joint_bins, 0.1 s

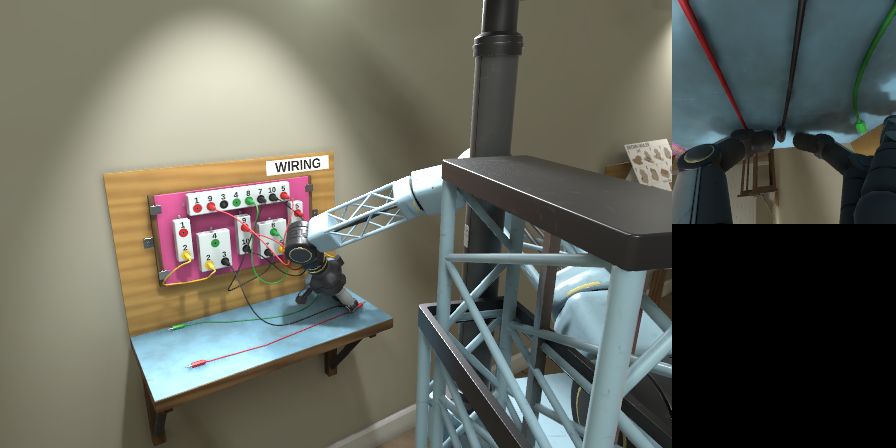R joints -83 66 58 84 -92 80 47, -173 798 750, 43 39 -82, -48 86 15, 21, tips 0 -23 157, 30 125 157, 0 21 160, -30 122 160. Torso joints 335. Base. Camera -369 -365 1342, 15 95 -29, 99 -16 -1

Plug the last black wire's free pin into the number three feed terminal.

128 128 128 128 128 128 128 34 128 129 128 128 128 128 128 127 128 128 128 128 128 128 128 128
